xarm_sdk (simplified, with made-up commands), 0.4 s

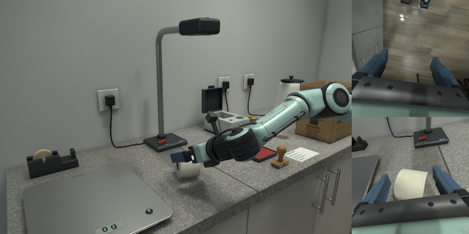R 514 -554 82, 6 -91 -42, -100 -6 0, 94. L 297 -5 303, 0 0 -100, 0 100 0, 94. Camera 936 14 403, -53 -80 -28, -83 56 -1
right.set_servo_cartesian([514.2, -554.1, 82.0, 179.9, -65.4, -86.2])
right.set_gripper_position(850)
left.set_servo_cartesian([297.2, -4.8, 302.9, -179.9, 0.1, -179.9])
left.set_gripper_position(850)

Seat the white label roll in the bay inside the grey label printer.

right.set_servo_cartesian([514.0, -555.3, 81.4, 179.9, -65.4, -86.2])
right.set_gripper_position(488)
left.set_servo_cartesian([297.2, -4.9, 302.8, -179.9, 0.0, -179.9])
